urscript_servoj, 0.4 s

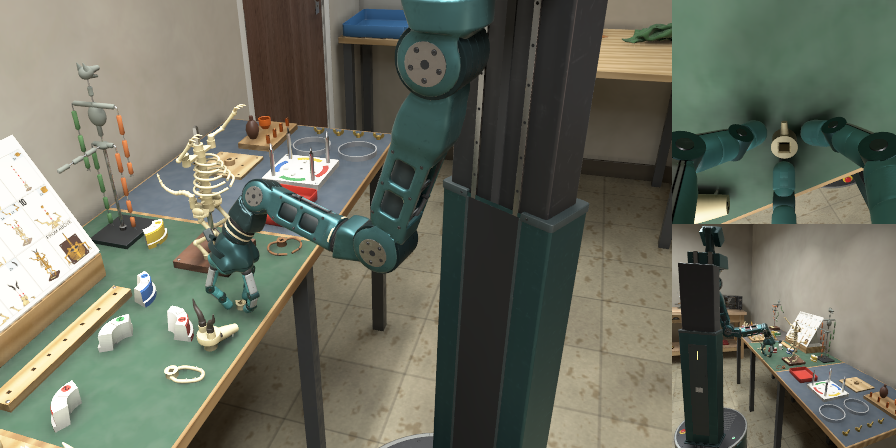R joints 73 10 92 28 -73 135, 246 -374 797, 0 0 -100, -87 49 0, 32, tips 0 -24 152, 21 12 152, -21 12 152. Torso joints 704. Base. Camera 760 601 1592, -54 -68 -50, -77 64 -4
servoj([1.2728, 0.1697, 1.6092, 0.4845, -1.2708, 2.3539])
rq_move(200)
set_thumb([0.000, -0.024, 0.152])
set_index([0.021, 0.012, 0.152])
set_middle([-0.021, 0.012, 0.152])
set_torso([0.704])
set_base([0.000, 0.000, 0.0000])

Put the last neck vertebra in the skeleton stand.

servoj([1.2731, 0.1676, 1.6085, 0.4853, -1.2662, 2.3509])
rq_move(214)
set_thumb([0.000, -0.020, 0.152])
set_index([0.017, 0.010, 0.152])
set_middle([-0.018, 0.010, 0.152])
set_base([0.000, 0.000, -0.0001])
